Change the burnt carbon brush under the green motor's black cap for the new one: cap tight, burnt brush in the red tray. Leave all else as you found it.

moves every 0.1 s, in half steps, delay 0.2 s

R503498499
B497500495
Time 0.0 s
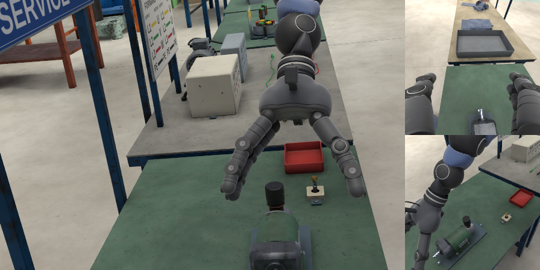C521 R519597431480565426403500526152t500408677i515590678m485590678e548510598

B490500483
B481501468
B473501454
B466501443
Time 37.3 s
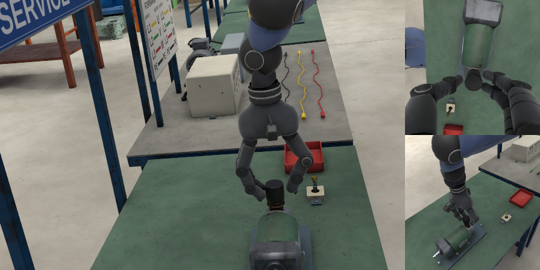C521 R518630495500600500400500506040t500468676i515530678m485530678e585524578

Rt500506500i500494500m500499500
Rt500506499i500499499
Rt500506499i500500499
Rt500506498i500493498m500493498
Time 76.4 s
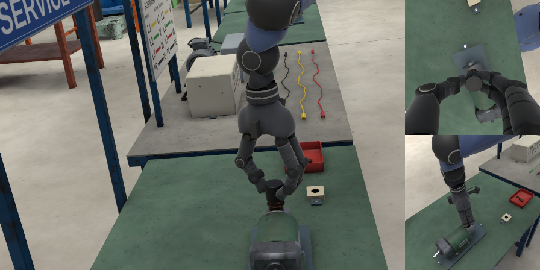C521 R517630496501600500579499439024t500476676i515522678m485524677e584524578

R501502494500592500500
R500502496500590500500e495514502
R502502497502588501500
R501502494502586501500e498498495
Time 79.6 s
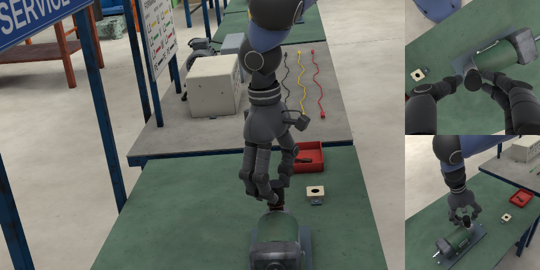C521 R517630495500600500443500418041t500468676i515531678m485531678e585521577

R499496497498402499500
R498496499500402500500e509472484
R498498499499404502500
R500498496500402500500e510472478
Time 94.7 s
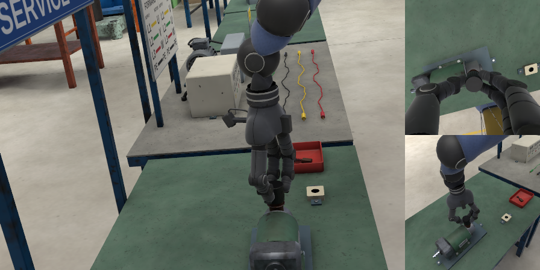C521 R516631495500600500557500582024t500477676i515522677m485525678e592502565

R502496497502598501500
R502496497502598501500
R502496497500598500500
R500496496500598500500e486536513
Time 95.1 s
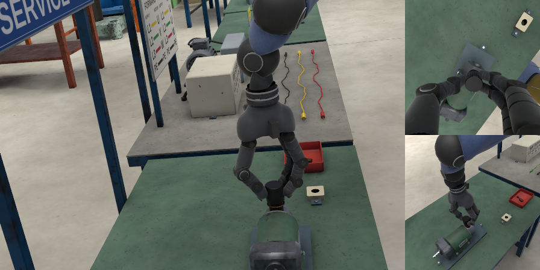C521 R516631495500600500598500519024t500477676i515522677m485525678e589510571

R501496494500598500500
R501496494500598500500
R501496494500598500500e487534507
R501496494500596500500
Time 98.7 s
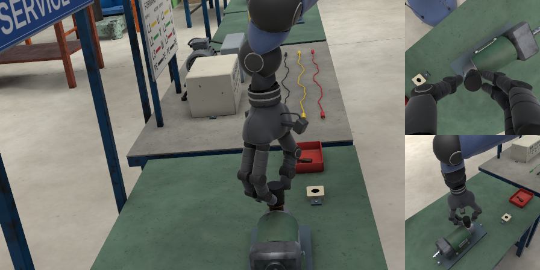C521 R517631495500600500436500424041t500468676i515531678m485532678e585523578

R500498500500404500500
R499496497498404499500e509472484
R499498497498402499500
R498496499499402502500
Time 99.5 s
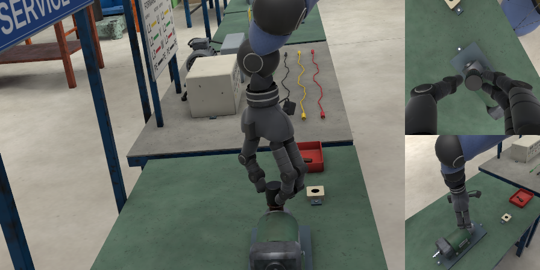C521 R516631495500600500573500431041t500468676i515531678m485532678e589509571

R500498496500400500500
R502496497499398502500e512468470
R502498497497396501500
R503496495498398499500
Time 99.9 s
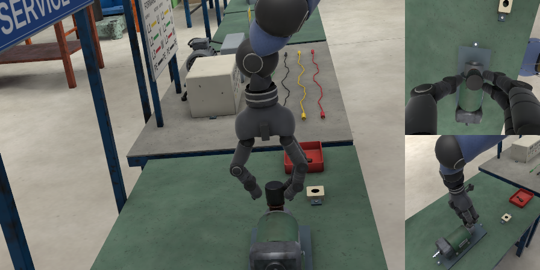C521 R516631495500600500600500501041t500468676i515531678m485532678e592502564

R502498497500398500500e512470461
R502498497499398502500
R505496496499398502500
R505496496500398500500e514472458
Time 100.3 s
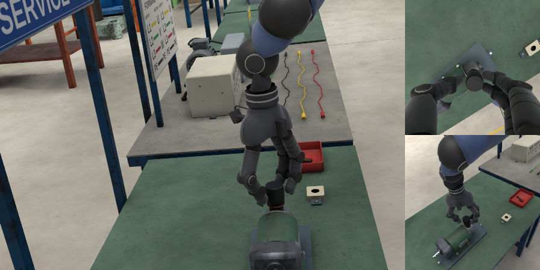C521 R516631494500600500569499573041t500468676i515531678m485532678e595494557

R504496497500398500500
R504498497498396499500
R504496500498400499500
R504498500500402500500e510486469
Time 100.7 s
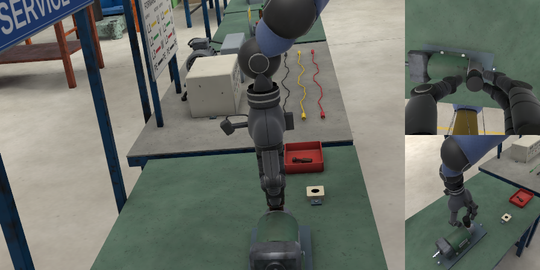C521 R517631494500600500496500600041t500468676i515531678m485532678e600486548

R503496499499406502500e503496486
R504498497498408499500e496504500
R504498500500408500500e494506503
R504498500500420500500e495506502
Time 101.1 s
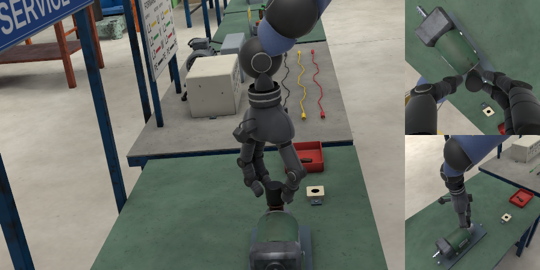C521 R517631494500600500429500571041t500468676i515531678m485532678e603482542

R503498499500434500500e495508502
R501496498500460500500
R501498498500486500500
hold
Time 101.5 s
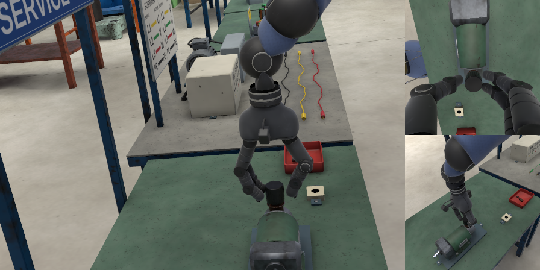C521 R518631494500600500402500522041t500468676i515531678m485532678e603482542

hold
Rt500501500i500499500m500497499
Rt500505500i500496500m500494499
Rm500494500
Rt500505500i500496500
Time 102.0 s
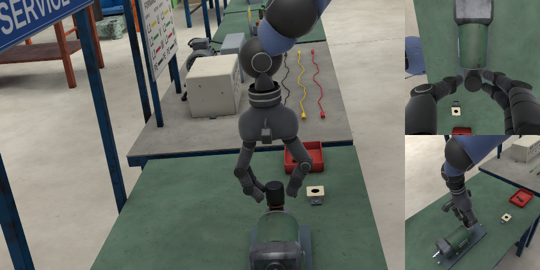C521 R517631494500600500402500519040t500468676i515530678m485530678e603482542

Rt500505500i500496500m500496500
Rt500505500i500496500m500495500
Rt500499500i500496500m500499500
Ri500496501
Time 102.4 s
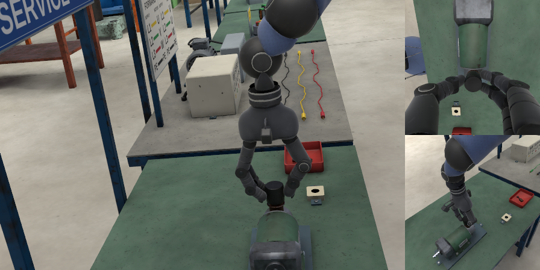C521 R518631494500600500402500520029t500474677i515525678m485526678e603482542

Ri500496500
Rt500503499i500499499m500497499
Rt500513496i500492497m500490497
Rt500520493i500487495m500484495
hold
R502496497500516500500i500487495
R502496497500540500500m500485495
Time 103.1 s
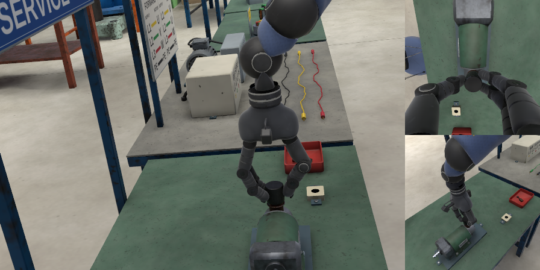C521 R518631494500600500402500520025t500475676i515521678m485524678e603482542

R500496496500566500500t500518493i500487495m500484494e478530536
R500496496500588500500t500521492i500485495m500482494e472542551
R500496496500602500500t500523491i500483494m500480493
R500496496502604501500t500525489i500482493m500479492
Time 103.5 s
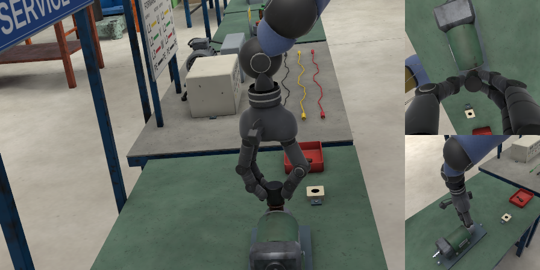C521 R517631494500600500416500555025t500475676i515521677m485524678e601485547

R500496496502604501500
R500496496500604500500t500524490m500478492
R500496496500602500500
R500496496500604500500
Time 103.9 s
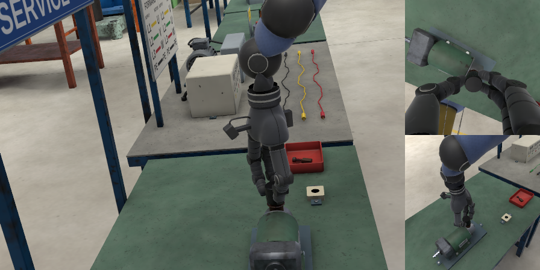C521 R517631494500600500481500598024t500476676i515521677m485524678e596493557

R500496496500604500500
R500496496500604500500e479540521
R500496496500600500500
R500496496500600500500
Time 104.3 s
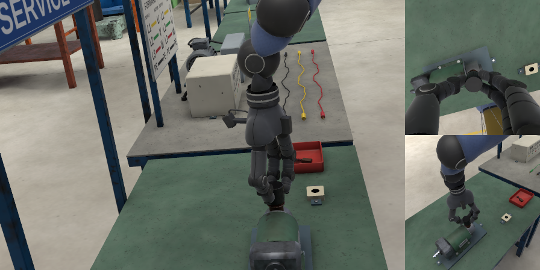C521 R516631495500600500557500582024t500477676i515521677m485524678e592502565

R500496496500600500500
R500496496500598500500e485536515
R500496496502598501500
R501496494502600501500
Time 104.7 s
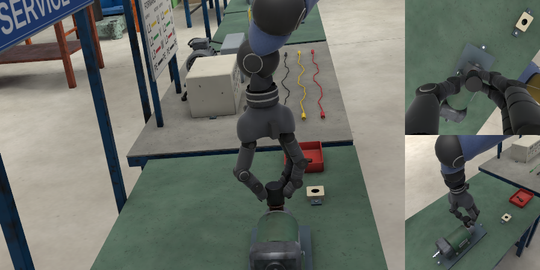C521 R516631495500600500598500519024t500477676i515522677m485524678e589510571

R501496494500600500500
R500496496500598500500e489534512
R501496494500598500500
R501496494502596501500
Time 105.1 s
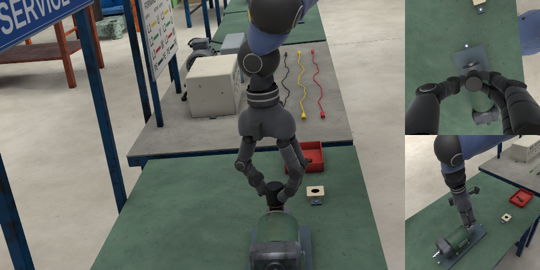C521 R517631496500600500584500445024t500477676i515522677m485524678e586517575

R500496496502594501500e489532508
R501496494500594500500
R501496494500594500500e492528507
R500496496502594501500
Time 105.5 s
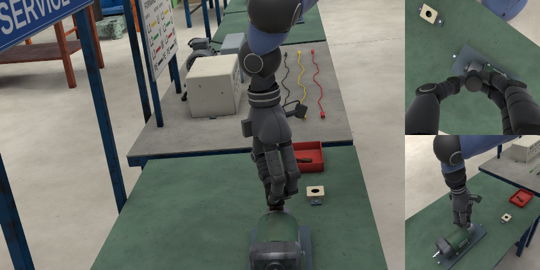C521 R517631496500600500525500403024t500476676i515521677m485524678e584524578

R501496494502594501500
R500496496500592500500e494522503
R500496496500588500500e497506498
R500496496502584501500e499494493
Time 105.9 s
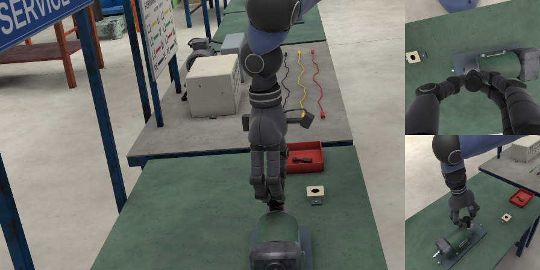C521 R518631495500600500455500411024t500476676i515521677m485524678e583530580

R500496496502582501500e502486492
R500496496500582500500e500498496
R500496496500580500500e501492494
R500496496500576500500e506476490
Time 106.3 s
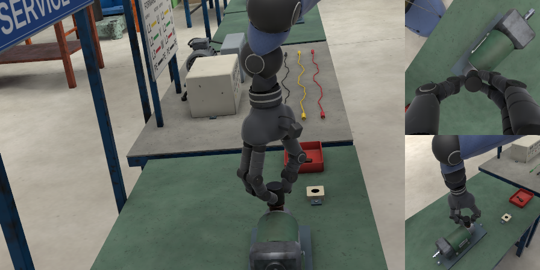C521 R518631495500600500410500456024t500476676i515521677m485524678e583528579

R500496496502566501500
R502496497502556501500e497508498
R502496497500546500500
R502496497500538500500e487546511
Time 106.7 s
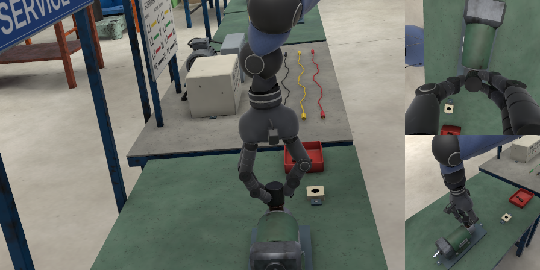C521 R518631494500600500400500509024t500476676i515521677m485524678e584526578

R501496498500524500500i500485495m500476491e483562514
R502496501500510500500
hold
hold
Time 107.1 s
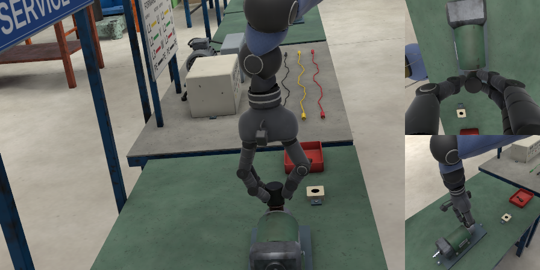C521 R517631494500600500405500531023t500477676i515518677m485526678e582533580

Rt500516494i500492497m500483495e501496498
R503496502t500504499i500498499m500496499e503486495
R503496502500500500500t500499500i500501500m500501500e503484495
R503492502t500497500i500502500m500502500e503486495
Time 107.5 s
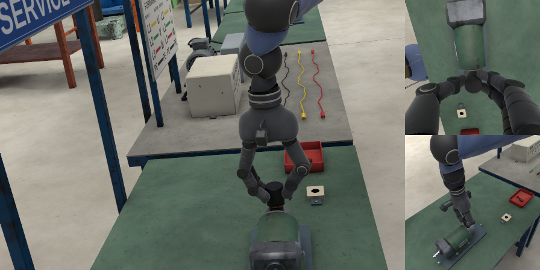C521 R517631494500600500405500531023t500476676i515518677m485526679e582533580

R503478502t500496500i500503500m500502500e502490497
R503462502500502500500t500495500i500507500m500504500e503492499
R503450499t500487500i500517499m500512499e506478494
R502448497501500503500t500480500i500525499m500519499e510470494
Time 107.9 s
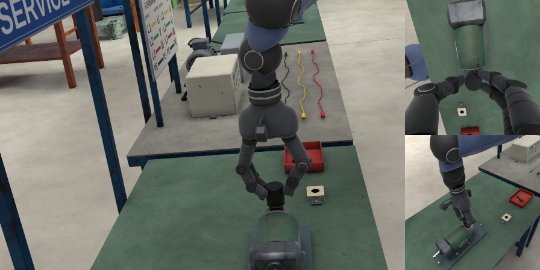C521 R518628494500600500405500531031t500473676i515523678m485529679e583529579

R502444497499492513500t500474500i500529500m500524499e519470520
R504444497497484526500i500520500m500517500e528474548
R506444501495478538500e539474570
R509446500494474547500i500503500e547478581
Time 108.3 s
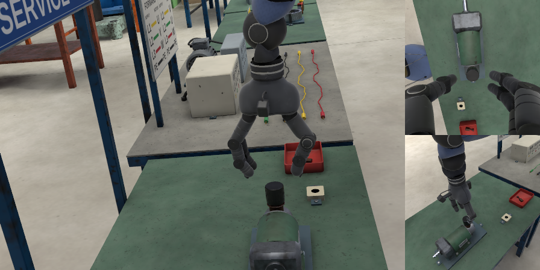C521 R517617494493600499404494528077t500450677i515549678m485550678e586523581

R509448500497472551500
R506452497499472552500
R506456497500474553500
R505458498503476552500e536500559
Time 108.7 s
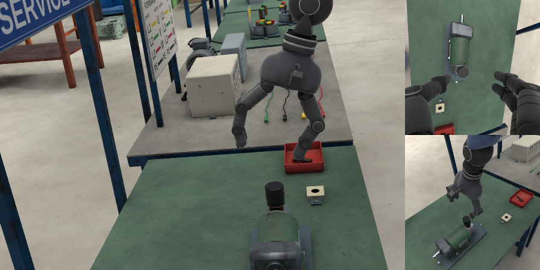C521 R518605495459591492409460509090t500443677i515555678m485555678e596517597

R505462498506478547500e530502549
R506470497505484540500e522508539
R504480497504488530500
R503486499504492521500
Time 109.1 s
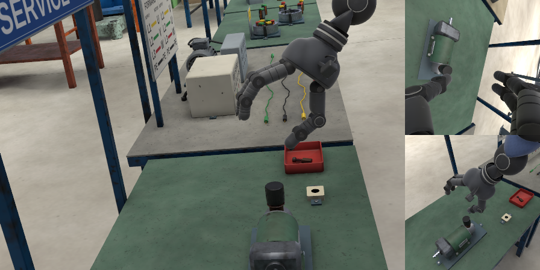C521 R518596494431571485429430493090t500443676i515555678m485555678e603515608

hold
hold
R502498497499500502500
hold
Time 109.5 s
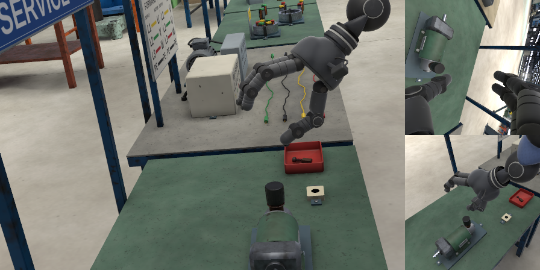C521 R518594495423562483439422488090t500443676i515555678m485555678e605516612

hold
R502496497
hold
hold
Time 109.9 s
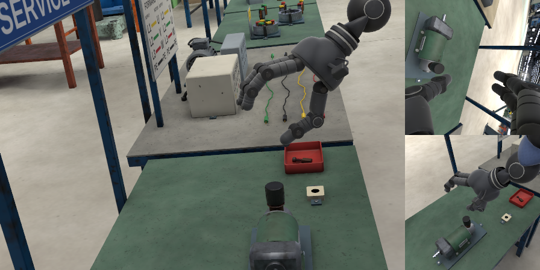C521 R518594495423561483440421489090t500443676i515555678m485555678e605516612

hold
hold
hold
hold
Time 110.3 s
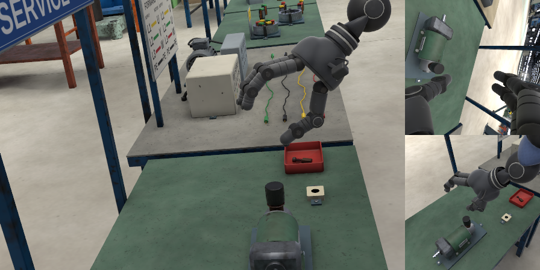C521 R518594494423561483440421489090t500443676i515555678m485555678e605516612

hold
hold
hold
hold
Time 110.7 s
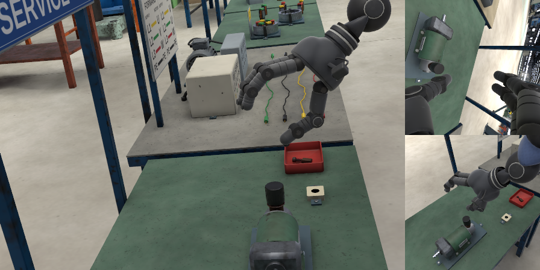C521 R518594494423561483440421489090t500443676i515555678m485555678e605516612

done
